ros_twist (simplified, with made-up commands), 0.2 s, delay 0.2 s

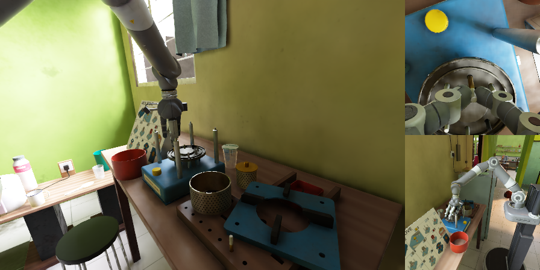R 647 146 174, 3 8 -100, 51 85 8, 0, tips 0 -12 175, 30 94 176, 0 11 178, -30 94 177. Base. Camera 233 -449 400, 67 69 -28, 70 -71 -7

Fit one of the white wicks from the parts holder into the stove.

twist: {linear: {x: 0.001, y: 0.000, z: -0.016}, angular: {x: 0.00, y: 0.00, z: 0.00}}
gripper: {position: 0.000}
thumb: {thumb_x: 0.000, thumb_y: 0.000, thumb_z: 0.000}
index: {index_x: 0.000, index_y: 0.000, index_z: 0.000}
middle: {middle_x: 0.000, middle_y: 0.000, middle_z: 0.000}
ring: {ring_x: 0.000, ring_y: 0.000, ring_z: 0.000}
cmd_vel: {linear: {x: 0.000, y: 0.000}, angular: {z: 0.00}}
